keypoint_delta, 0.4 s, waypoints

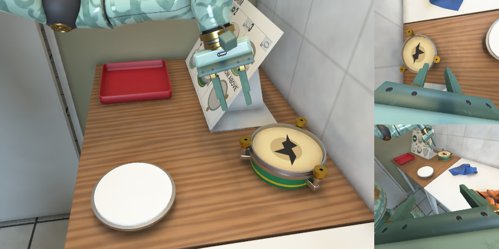R -252 228 -34, 49 47 73, 86 -11 -51, 110. L 103 345 518, 31 90 -30, -94 33 4, 40. Base. Camera 504, 0 62 79, 100 0 0

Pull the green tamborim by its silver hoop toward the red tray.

R500500500499500500499500500 L505516496499503509499504508 B500500500
